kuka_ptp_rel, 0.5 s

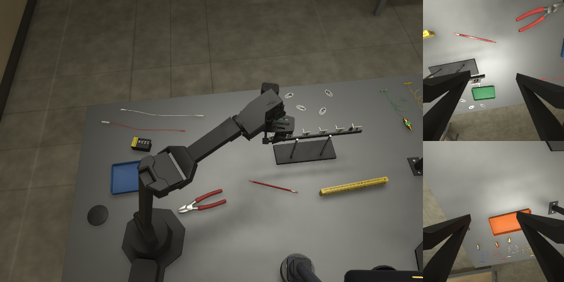R joints -51 1 84 4 95 -52, 300 -744 253, 6 4 -100, -3 100 4, 66. L joints 53 16 63 -4 103 50, 331 136 253, 4 6 -100, 4 100 7, 66. Camera -143 178 1094, 47 11 -87, 11 -99 -7

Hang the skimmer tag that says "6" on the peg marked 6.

R: PTP_REL {A1 1.79, A2 -1.99, A3 1.28, A4 -0.15, A5 0.52, A6 -2.23}
R: GRIP(34.5)
